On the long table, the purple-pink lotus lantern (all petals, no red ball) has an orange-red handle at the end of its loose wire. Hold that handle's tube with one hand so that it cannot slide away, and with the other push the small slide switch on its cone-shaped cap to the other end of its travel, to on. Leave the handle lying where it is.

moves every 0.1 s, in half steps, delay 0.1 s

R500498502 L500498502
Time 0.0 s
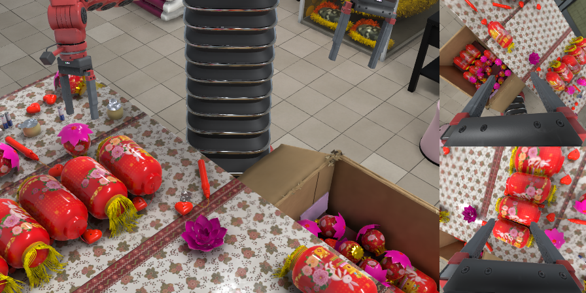C542 R413719516506593464419525553080e412670588 L568665494477593471404474493080e591618560

R511504504500496502500 L490512500504494501500
R529514508498492502500 L473534496509486507500
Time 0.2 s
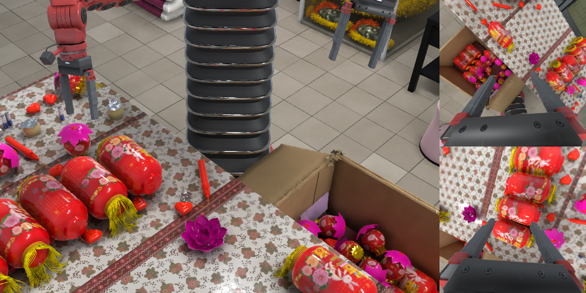C542 R414719516506593464419525553080e412670588 L568665494477593471404474493080e591618559

R550526513499486504500 L454560489516476510500
R567536516497482507500 L437582485520468513500
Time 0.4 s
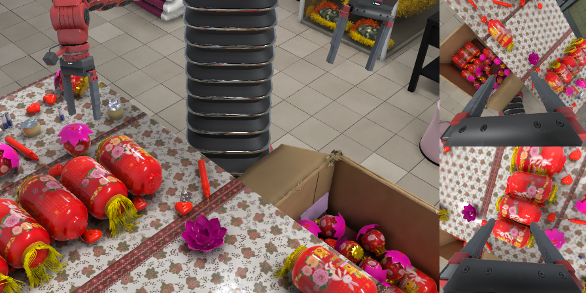C542 R416720517506593464418525551080e412671588 L566667493477593473404473489080e590618559

R578540519497480509500 L427596485524462515500
R584540520497478509466 L421604488525458517460
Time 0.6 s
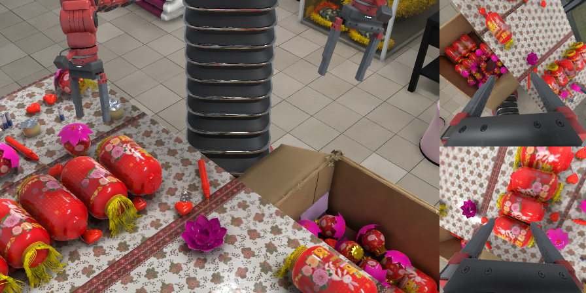C542 R421723518506593464415523547080e414673590 L561674492475594476407470479080e587620557

R586542521497476509500 L418608492525456517460
R584546524497476509500 L417608498523454517460
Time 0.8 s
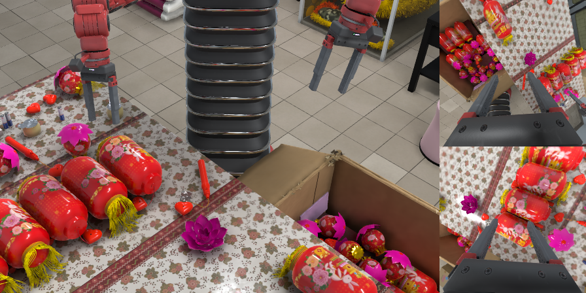C542 R427727519505593463412521542059e416676591 L555682491474594480411468467059e584623553

R586544523497476509500 L416610504522454515500
R585546526497476507500 L414610509522454515500
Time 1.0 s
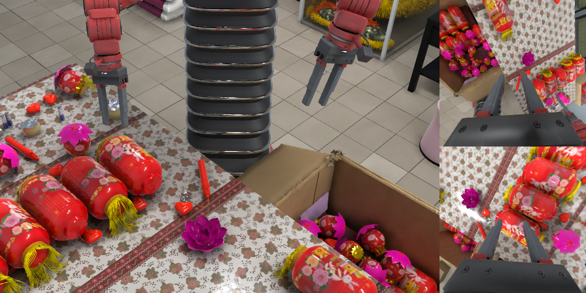C542 R434730520505593463408519535046e419678593 L548691490472594483417467455030e580626551

R585544526497478507500 L415612511520452513500
R585544526497476507500 L413612515520452513500
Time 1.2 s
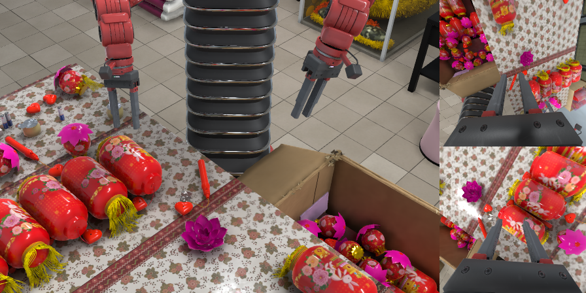C542 R440734522505593463406517530046e422681594 L542700491470594486425467443026e576630549

R583546528497478509500 L412614519520452513500
R581548528497478509500 L412612521520452513500
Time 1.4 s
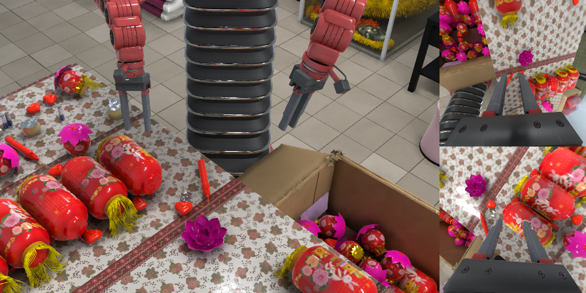C542 R447738524506592462404516524046e425683595 L535709492468594488434468432026e572634548

R579550529497478509500 L413614527520452513500
R577554529497476509500 L411612527518450511500
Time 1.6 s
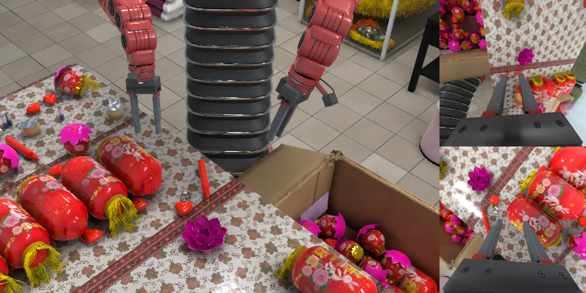C542 R453741526506592462403513518046e428686596 L528718493466593489444470423026e568638547

R575556527495476509500 L410614534518450511500
R573558528495476509500 L410612536518450511500
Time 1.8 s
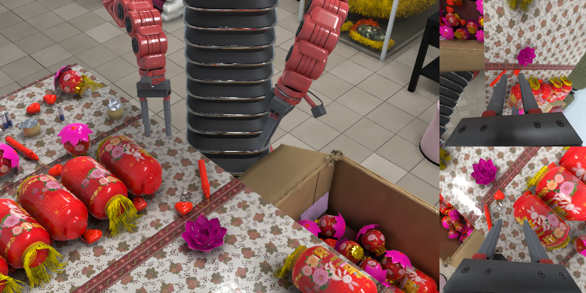C542 R459746528506592461401511512046e430688598 L521727495464593490455473415026e563642546

R571562530495476509500e527522508 L413612539518450510500e440576503
R571562526495476507500e538538510 L413610541518450510500
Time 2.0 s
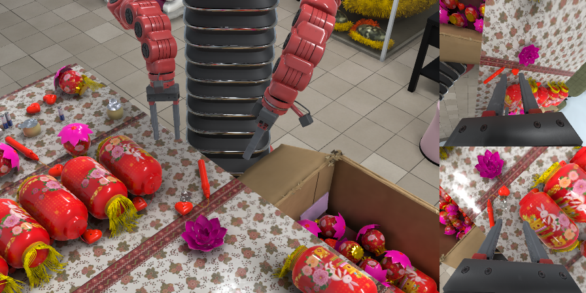C542 R465751530506592461401509506046e433690599 L514736498463592490468477408026e559647545

R567566526495476507500 L412610546518450510500
R565568527495476509500 L412610548516450510500
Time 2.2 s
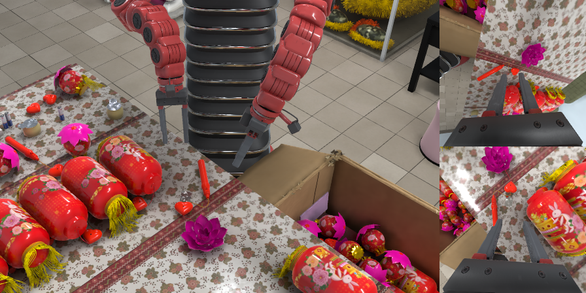C542 R470756532506591460400506499046e435692599 L508744501462592489481481404026e554653546

R563566527495478509500 L417606551516452510500
R557564528495478509500 L421600550513454508500
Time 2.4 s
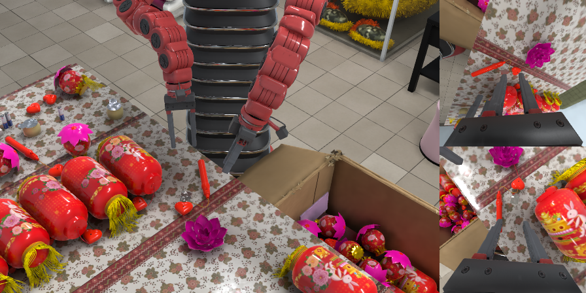C542 R475761534507591459400504492046e439696601 L501753504461591489494485401026e549658546

R550554525497482507500 L434584544511460506500
R539538518497486505500 L450564534509468505500
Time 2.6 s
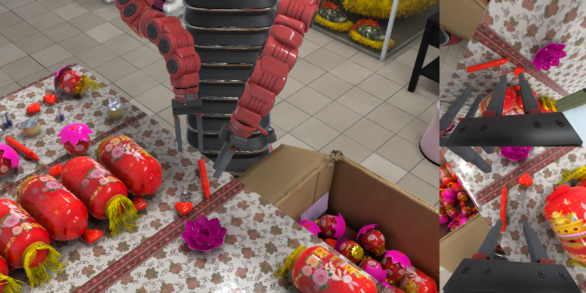C542 R480766536507591459401502487046e441698601 L495761508460591488506490401026e544663547

R524524511 L469538523
R511512506500496502500 L483518511502488502500
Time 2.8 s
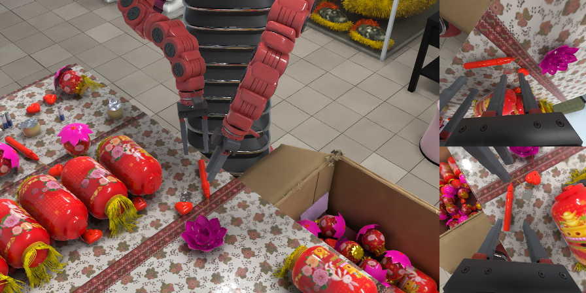C542 R483770537508591458401501483046e443700602 L491766511460591487515492401026e540667548

hold
hold
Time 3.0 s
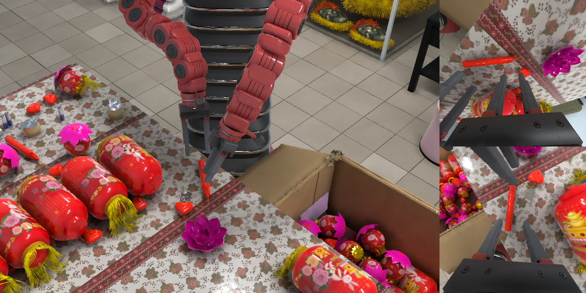C542 R484771537508591458402500482046e444701602 L489768511460590486518493402026e538669548

hold
hold
hold
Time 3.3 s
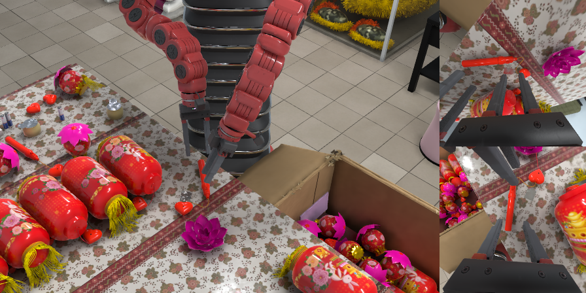C542 R484771537508591459402500482046e444701602 L489768511460591486518493402026e537669548

hold
R501496504 L501496504
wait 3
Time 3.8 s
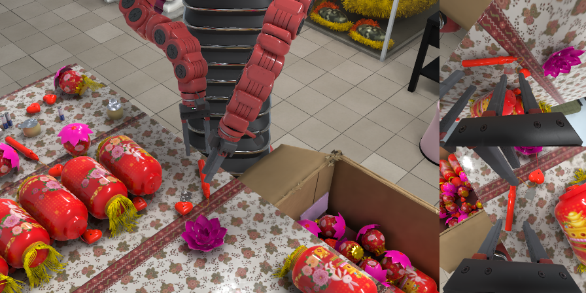C542 R484771538508591459402500482046e444701602 L489768512460591486518493402026e537669548

R502502502 L501500504
R510526500498504500500 L503518506500504500500
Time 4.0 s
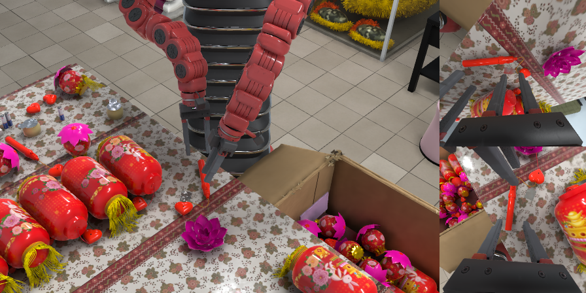C542 R484771538508591459402500482046e444701602 L489768512460591486518493402026e537669548

R518554499498506500496 L505538509498508500500
R520568497500506500500 L503548508
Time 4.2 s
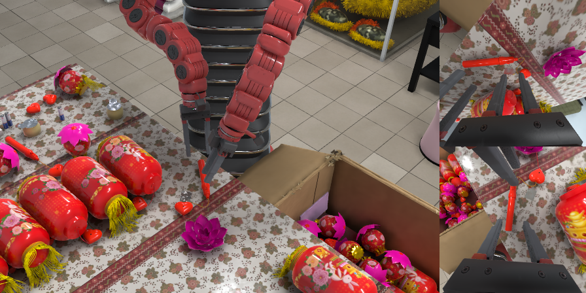C542 R485774537507591458401500483043e446703602 L490770512460591487517493402026e538671549

R516566496500504500496 L499544504
R505550495 L498534502500502500500
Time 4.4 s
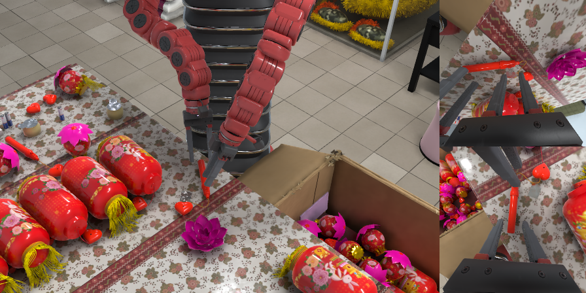C542 R486780537506591458401500485039e449706601 L490774512459590487515493401026e538676550

R504534497500500500496 L499524504
R500518498
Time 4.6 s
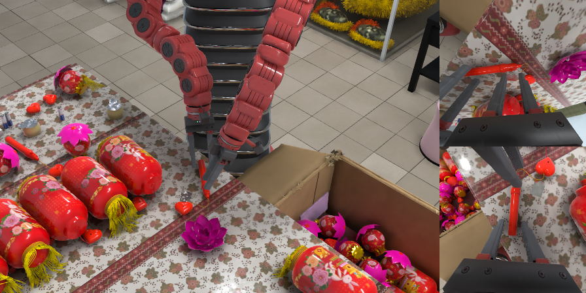C542 R486783537506591458401500485035e450707601 L489776513459590488515493401026e537678550

L500504502
hold
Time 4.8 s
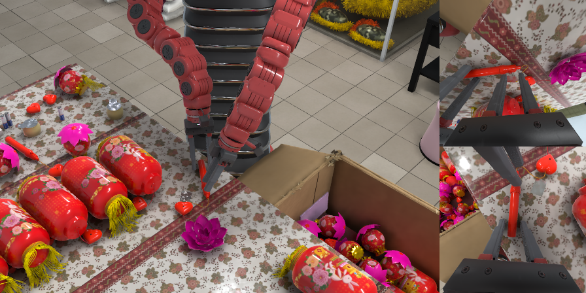C542 R486784536506591459401500485035e450708601 L489777512459590487515493401026e537680551

R502498502498500500496
L500498502
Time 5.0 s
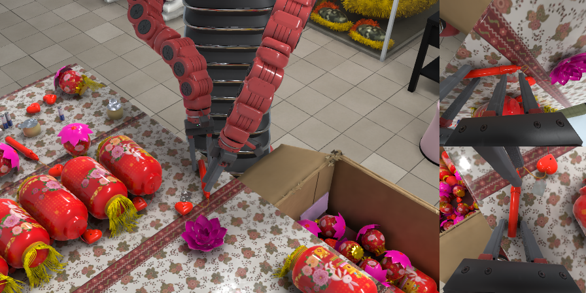C542 R486784536506591458401500485031e450709601 L489777513459590487515493401026e537680551

R502498502500500500496
hold
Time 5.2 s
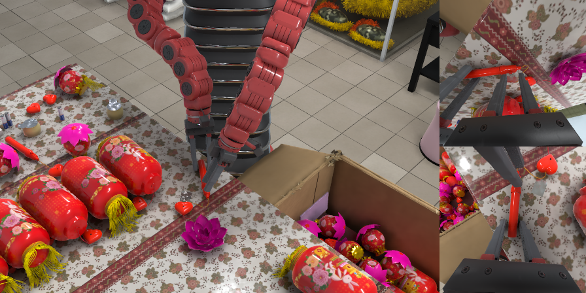C542 R487784536506590458401500485027e450709601 L489777513459590487515493401026e537680551

R500498500500500500496
hold
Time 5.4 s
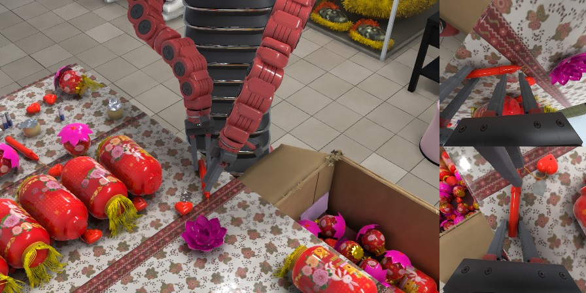C542 R487784536506591458401500485023e451709601 L489777512459590487515493401026e537680551

R500498502500500500496
R500498502
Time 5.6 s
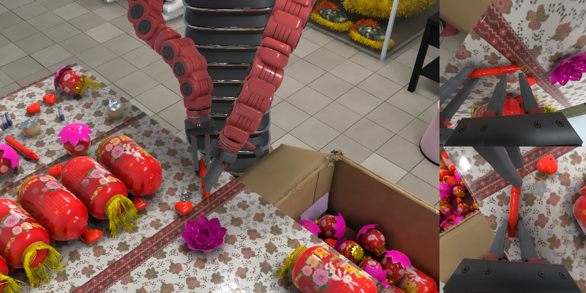C542 R487784536506591458401500485021e451709601 L489778512459590487515493401026e537680551

R500498502500500500496
hold
R500498502500500500496
R500498502500500500505
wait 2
L500500502
L498502500
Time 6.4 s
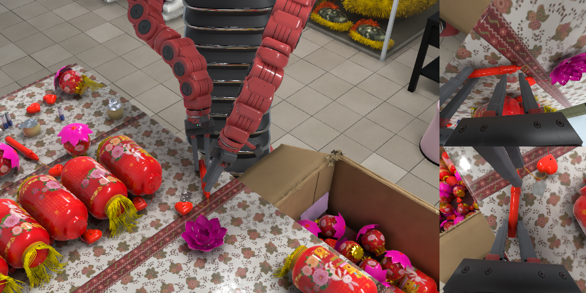C542 R487784536507591458401500485021e450709601 L489777513459590487515493401026e537680551

L498506500
L498508502
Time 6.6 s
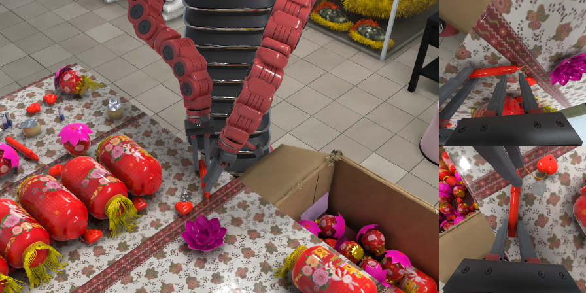C542 R487784536506591458401500485021e450709601 L489778512459590487515493401026e537680551

L500510502
L500508502
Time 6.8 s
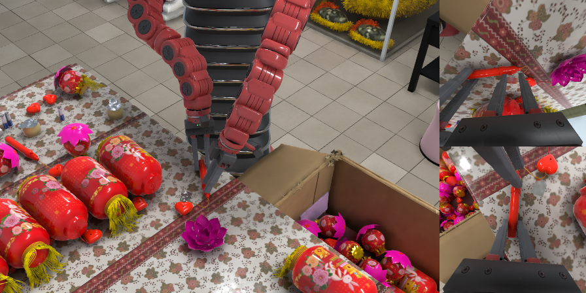C542 R487784536507591458401500485021e450709601 L489779513459590488515493401026e537682552

L500508500
L500498502
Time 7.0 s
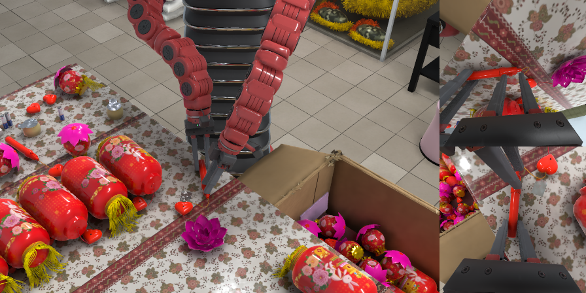C542 R487784536506591458401500485021e450709601 L489780513459590488515493401026e537683552

hold
hold
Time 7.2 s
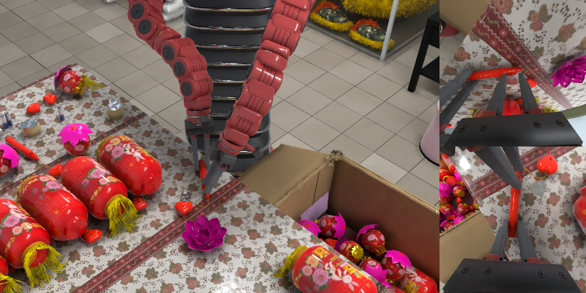C542 R487784536506591458401500485021e451709601 L489780513459590488515493401026e537683552

hold
hold
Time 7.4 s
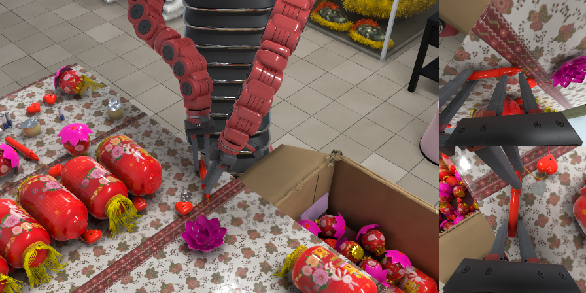C542 R487784536506591458401500485021e450709601 L489780513459590488515493401026e537683552

hold
L502496498
L501496494
L500496490
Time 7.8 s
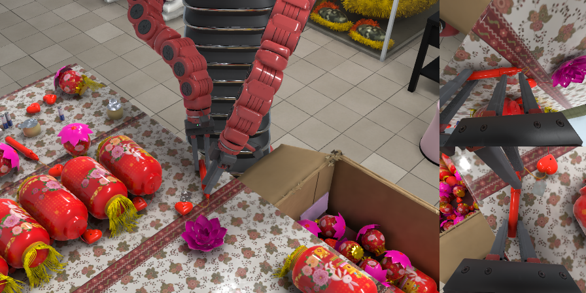C542 R487784536506591458401500485021e450709601 L489780513459590488515493401026e537683552

L502498486
L502500486
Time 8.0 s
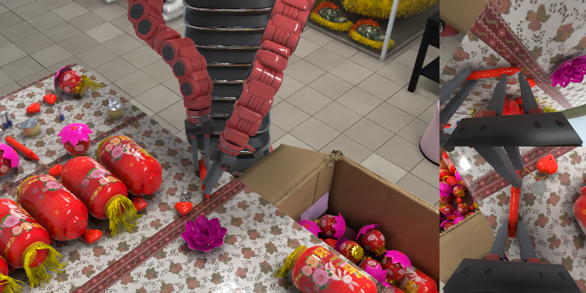C542 R487784536506591458401500485021e450709601 L489779512459590488515493401026e537683552

L504498485
L505498481498500500500
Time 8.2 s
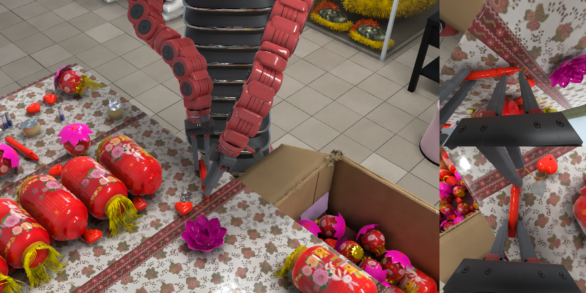C542 R487784536506591458401500485021e450709601 L489780511459590488514494401027e536685552

L506498483
L502498488
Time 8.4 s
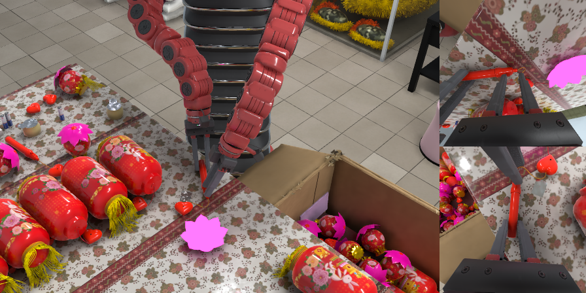C542 R487784536506591458401500485021e451709601 L489780510459590489514494401027e536686553

L504496489
hold
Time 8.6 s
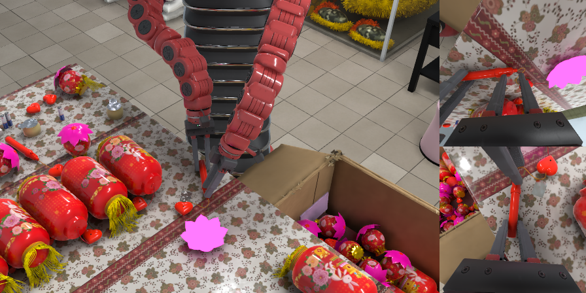C542 R487784536507590458401500485021e451709601 L489780509459590489514495401027e535688554

hold
hold
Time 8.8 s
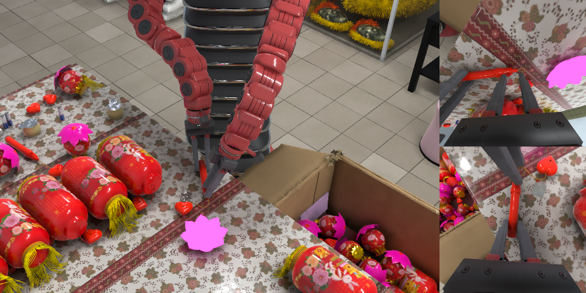C542 R487784535507590458401500485021e451709601 L489780509459590489514495401027e535689554

L502496502
L501492510e510498511
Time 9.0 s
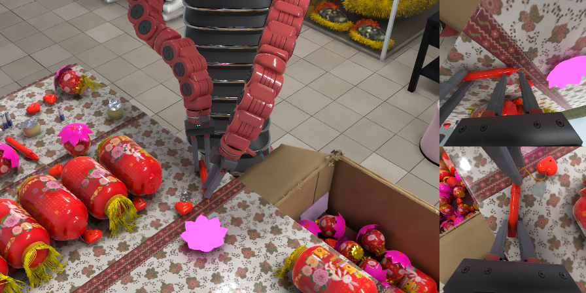C542 R487784535507590458401500485021e451709601 L489780509459590489514494401027e535689554

L500482510e513490508
R499498506502500500526 L499472508
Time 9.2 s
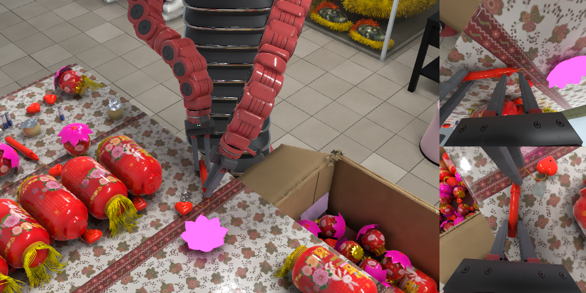C542 R487784536507590458401500485021e451709601 L490780510459590488514494401026e535689555

L503460506
L507452507
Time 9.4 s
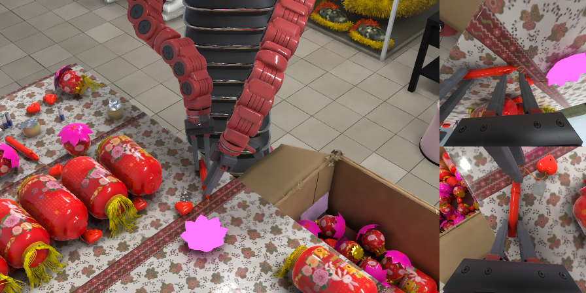C542 R487784536507590458401500485021e450709601 L489777510459590487515493401026e537688555

L513444506
L515438506
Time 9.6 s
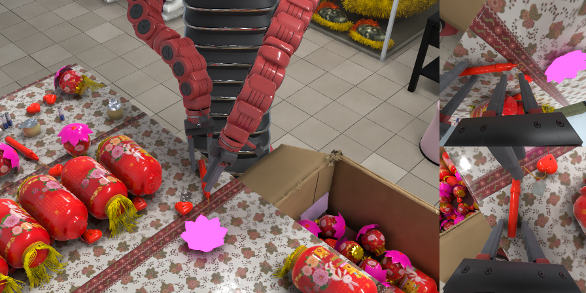C542 R486784536507591458401500485046e450709601 L490774510459590487515493401026e538683554

R501488504 L517436508
R499478506 L518436509
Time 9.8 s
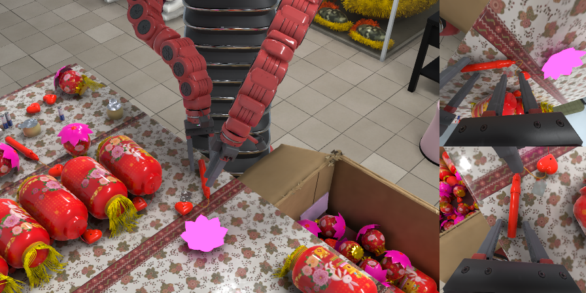C542 R487784536507591458401500485047e450709601 L491769511459590487515492401026e541677552

R498456512 L515438508
R498436516 L515442508
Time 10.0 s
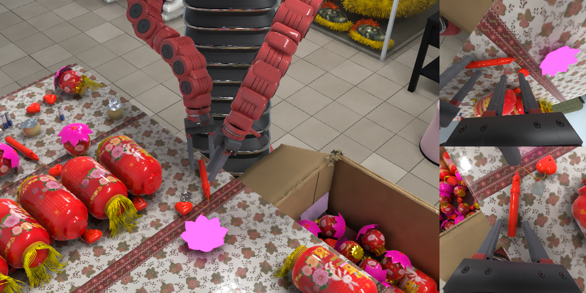C542 R487783537507591459401500485047e450708601 L492765511459590487515492401026e543672552

R497416521 L511448506
R498406525 L511452504
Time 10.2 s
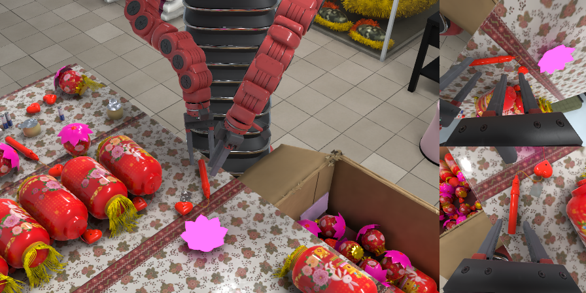C542 R487776538507591458401501485047e447705602 L494759512459590487515493401026e545666552

R496408525 L511460504
R495418523e488470502 L509468505e508474499
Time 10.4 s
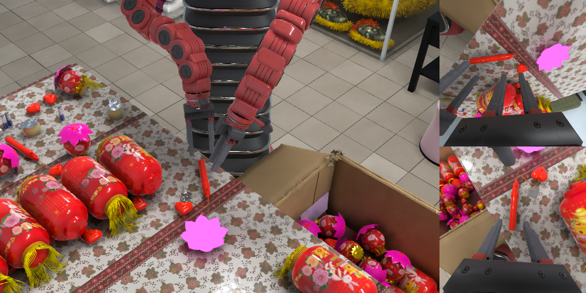C542 R486770539507590458401501485047e446703602 L494757512459590487515492401026e546664552

R496442517e491476505 L505478505
R496468511
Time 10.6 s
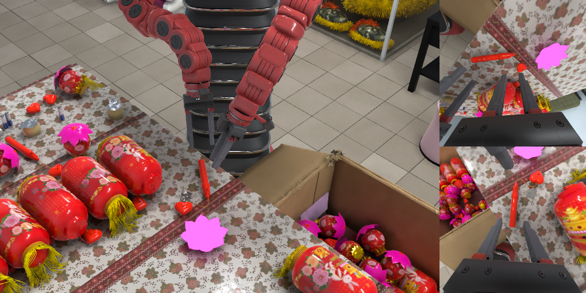C542 R486764541507591458401500485047e445699603 L495754512459590487514493401026e547662553

hold
hold
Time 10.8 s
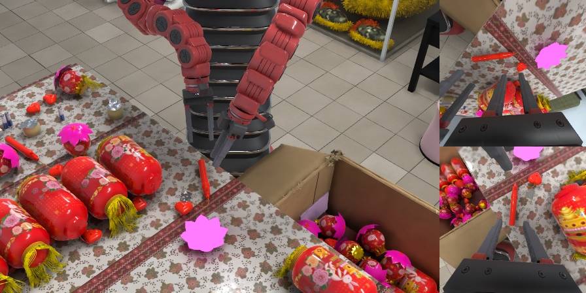C542 R486761542507591458401500485047e444698603 L495754512459590487514493401026e547660552

hold
hold
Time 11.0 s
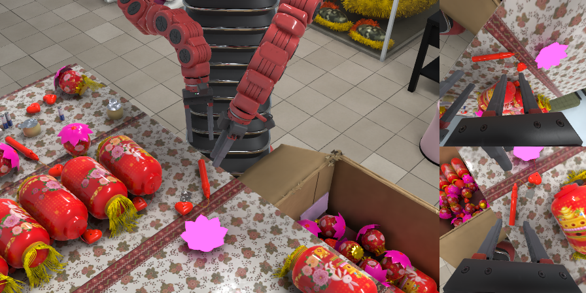C542 R486761542507591458401500485047e444698604 L495754512459590487514493401026e547660552

hold
hold
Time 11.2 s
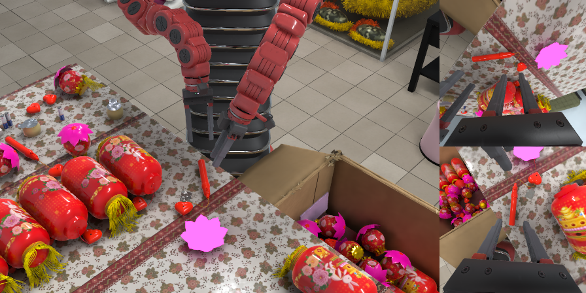C542 R486761542507591458401500485047e444698604 L495754512459590487514493401026e547660552

hold
hold
